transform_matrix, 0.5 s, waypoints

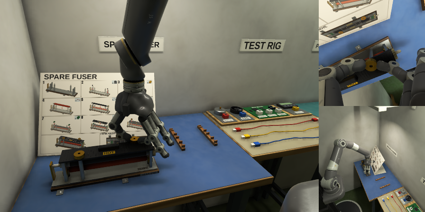R 543 293 95, 0 0 -100, -48 -88 0, 20, tips 0 -25 157, 30 109 169, 0 19 159, -30 106 172. Camera 31 351 440, 89 -23 -39, -24 -97 3
matrix: 0.877 -0.481 0.001 0.543 -0.481 -0.877 0.000 0.293 0.001 -0.001 -1.000 0.095; gripper: 0.020; thumb: 0.000 -0.025 0.157; index: 0.030 0.109 0.169; middle: 0.000 0.019 0.159; ring: -0.030 0.106 0.172

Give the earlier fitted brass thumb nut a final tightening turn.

matrix: 0.479 -0.878 -0.001 0.543 -0.878 -0.479 0.000 0.293 0.000 0.001 -1.000 0.095; gripper: 0.006; thumb: 0.000 -0.011 0.150; index: 0.030 0.107 0.171; middle: 0.000 -0.003 0.146; ring: -0.030 0.109 0.169
